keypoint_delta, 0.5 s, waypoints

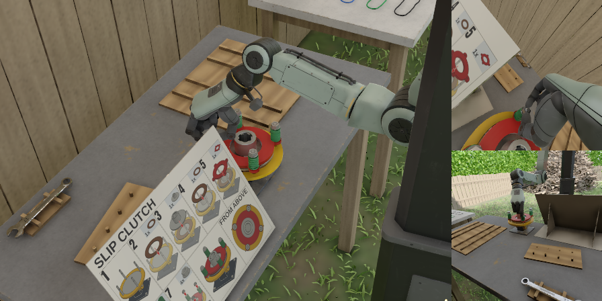R -94 1009 1095, 0 100 -1, -100 0 7, 6, tips 21 37 129, 24 72 131, 8 54 76, -13 51 68. Base. Camera 1149, -4 69 72, 100 6 0

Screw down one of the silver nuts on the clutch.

R504500500488500490509500511t503515492i503486492m500500500r500500499 B500500500
